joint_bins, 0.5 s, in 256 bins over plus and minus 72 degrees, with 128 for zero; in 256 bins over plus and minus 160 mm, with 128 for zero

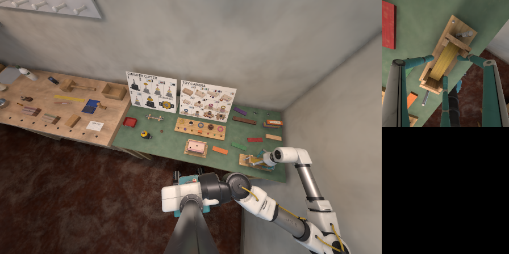R joints 95 136 -97 128 -96 86 13, 140 -512 918, 2 -1 -100, -94 34 -2, 71, tips 0 -41 200, 36 21 199, -36 21 200. Torso joints 359. Base. Head -8 66. Camera 59 -19 1861, 41 -5 -91, -13 -99 -1

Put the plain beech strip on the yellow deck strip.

127 111 150 106 138 146 123 102 128 128 128 128 128 128 128 128 128 128 128 128 128 128 128
